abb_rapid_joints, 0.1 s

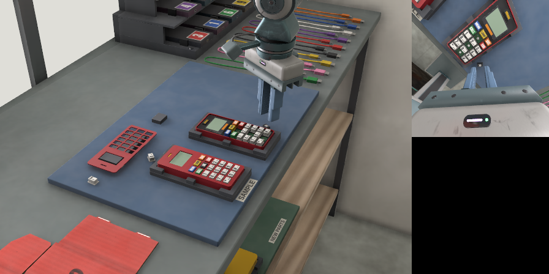R joints -8 27 -7 117 5 36 122, 503 15 52, 1 -1 -100, 82 -57 1, 19. Torso joints 483. Camera 301 816 556, 31 -76 -57, -92 -38 0
MoveAbsJ [-8.2,26.9,-7.4,117.0,5.2,36.1,122.4], vmax, fine, tool0;
g_MoveTo 19.0;
Set_torso [483.0];

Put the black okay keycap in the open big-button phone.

MoveAbsJ [-8.3,27.5,-7.6,117.4,5.5,35.0,123.0], vmax, fine, tool0;
